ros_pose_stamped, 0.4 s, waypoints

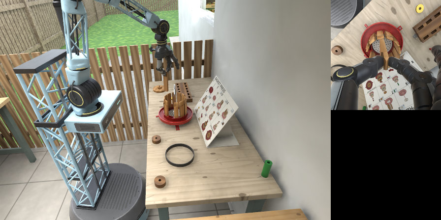R 464 300 341, 4 8 -100, 52 85 9, 3, tips 0 -15 175, 30 95 176, 0 12 177, -30 94 176. Base. Camera 641 -891 829, -14 83 -54, 99 12 -6
pose: {position: {x: 0.4641, y: 0.3001, z: 0.3413}, orientation: {x: 0.272, y: 0.961, z: 0.042, w: 0.010}}
gripper: {position: 0.0031}
thumb: {thumb_x: 0.0000, thumb_y: -0.0146, thumb_z: 0.1751}
index: {index_x: 0.0303, index_y: 0.0950, index_z: 0.1760}
middle: {middle_x: 0.0000, middle_y: 0.0118, middle_z: 0.1773}
ring: {ring_x: -0.0303, ring_y: 0.0941, ring_z: 0.1760}
base: {forward: 0.0000, left: 0.0000, turn_left: 0.000}

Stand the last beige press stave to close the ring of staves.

pose: {position: {x: 0.4929, y: 0.2167, z: 0.3346}, orientation: {x: 0.190, y: 0.981, z: 0.041, w: 0.005}}
gripper: {position: 0.0000}
thumb: {thumb_x: 0.0000, thumb_y: -0.0027, thumb_z: 0.1699}
index: {index_x: 0.0303, index_y: 0.0949, index_z: 0.1760}
middle: {middle_x: 0.0000, middle_y: -0.0081, middle_z: 0.1680}
ring: {ring_x: -0.0303, ring_y: 0.0942, ring_z: 0.1759}
base: {forward: 0.0000, left: -0.0001, turn_left: 0.000}
